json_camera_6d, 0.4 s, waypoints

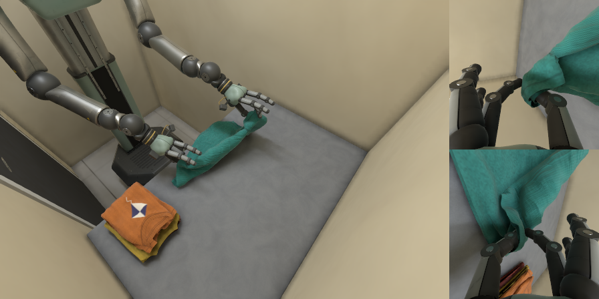R -151 49 828, 73 57 37, 59 -27 -76, 0, tips 0 -10 146, 23 78 145, 0 7 148, -23 77 145. L 122 -130 816, 75 65 13, -40 29 87, 0, tips 0 8 146, 23 -78 145, 0 -9 149, -23 -78 145. Base. Camera 785, -2 -57 -82
{"right": {"position": [-0.151, 0.049, 0.828], "rotation": [0.339, -0.773, 0.537, 0.592, -0.268, -0.760], "gripper": 0.000, "thumb": [0.000, -0.010, 0.146], "index": [0.023, 0.078, 0.145], "middle": [0.000, 0.007, 0.148], "ring": [-0.023, 0.077, 0.145]}, "left": {"position": [0.122, -0.130, 0.816], "rotation": [-0.529, 0.702, -0.477, -0.403, 0.287, 0.869], "gripper": 0.000, "thumb": [0.000, 0.008, 0.146], "index": [0.023, -0.078, 0.145], "middle": [0.000, -0.009, 0.149], "ring": [-0.023, -0.078, 0.145]}, "base": [0.000, 0.000, 0.000]}

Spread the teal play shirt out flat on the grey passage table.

{"right": {"position": [-0.149, 0.051, 0.828], "rotation": [0.339, -0.773, 0.536, 0.593, -0.267, -0.760], "gripper": 0.000, "thumb": [0.000, 0.009, 0.137], "index": [0.023, 0.078, 0.145], "middle": [0.000, -0.021, 0.133], "ring": [-0.023, 0.078, 0.145]}, "left": {"position": [0.124, -0.128, 0.816], "rotation": [-0.529, 0.702, -0.476, -0.404, 0.286, 0.869], "gripper": 0.000, "thumb": [0.000, -0.010, 0.137], "index": [0.023, -0.078, 0.145], "middle": [0.000, 0.020, 0.133], "ring": [-0.023, -0.078, 0.145]}, "base": [0.051, 0.000, -0.002]}
